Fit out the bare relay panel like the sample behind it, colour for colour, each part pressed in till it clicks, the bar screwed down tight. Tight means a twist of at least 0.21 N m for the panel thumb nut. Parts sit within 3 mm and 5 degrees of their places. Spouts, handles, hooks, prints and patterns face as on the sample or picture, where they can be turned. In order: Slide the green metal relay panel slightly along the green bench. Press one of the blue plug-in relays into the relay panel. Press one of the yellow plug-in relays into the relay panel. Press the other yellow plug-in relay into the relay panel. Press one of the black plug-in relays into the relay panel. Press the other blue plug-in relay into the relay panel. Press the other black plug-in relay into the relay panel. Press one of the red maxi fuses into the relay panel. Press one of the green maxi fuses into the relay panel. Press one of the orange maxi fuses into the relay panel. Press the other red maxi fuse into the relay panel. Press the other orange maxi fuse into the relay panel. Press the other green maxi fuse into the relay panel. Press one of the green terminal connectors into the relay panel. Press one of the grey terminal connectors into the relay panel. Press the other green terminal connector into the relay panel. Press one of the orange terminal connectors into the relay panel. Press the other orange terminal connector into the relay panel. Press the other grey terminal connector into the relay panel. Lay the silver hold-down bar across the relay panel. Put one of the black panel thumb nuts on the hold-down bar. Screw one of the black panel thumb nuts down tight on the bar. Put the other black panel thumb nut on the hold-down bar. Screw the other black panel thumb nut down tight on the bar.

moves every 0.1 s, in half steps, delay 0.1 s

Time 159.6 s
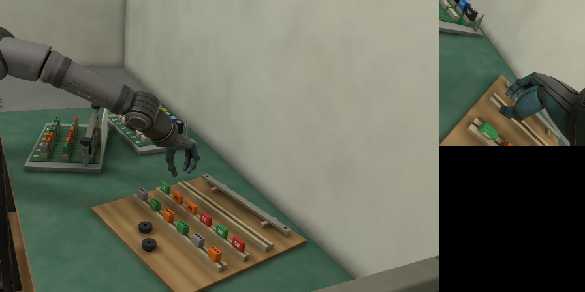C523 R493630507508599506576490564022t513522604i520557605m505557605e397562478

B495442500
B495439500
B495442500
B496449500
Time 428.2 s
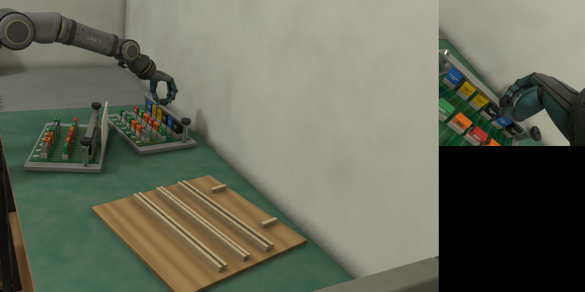C523 R469619609515598512583481553022t513519604i521554605m505554605e382562539

B500509500
B500523500
B500539499
B500551499
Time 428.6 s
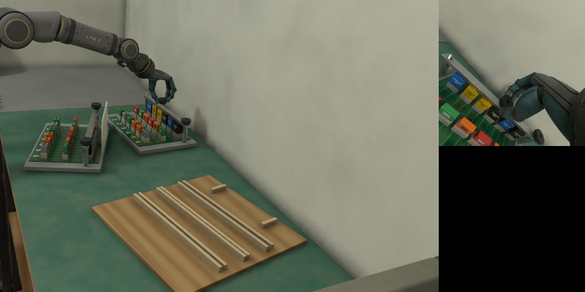C523 R466619616515598512583481552022t513519604i521554605m505554605e379562546

B500558499
B500559500
B500554499
B500543499
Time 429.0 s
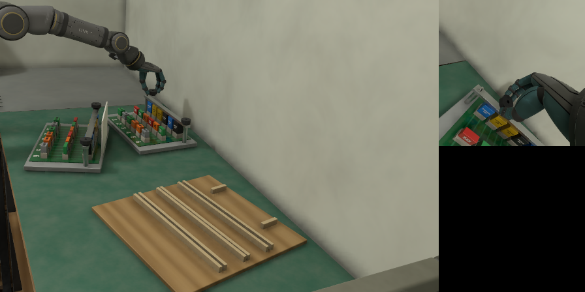C523 R455619637515598512583481552022t513519604i521554605m505554605e368562567

B500527499
Rt500512498
hold
hold
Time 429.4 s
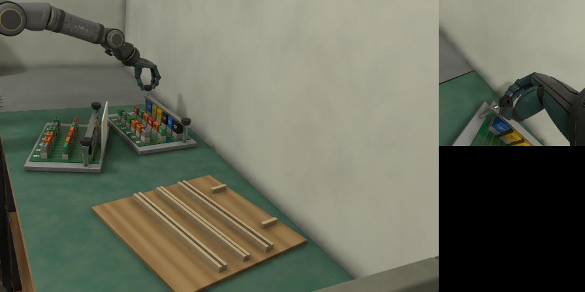C523 R453619642515598512583481552022t513519604i521554605m505554605e365562573

hold
hold
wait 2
R497506505
R494512509
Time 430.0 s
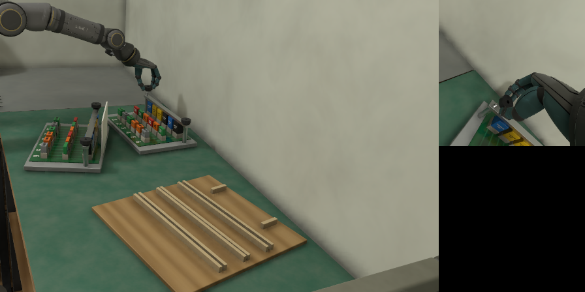C523 R453619642515598512583481552022t512519605i521554605m505554605e365562573

R494518511
R497516507
hold
R500506498
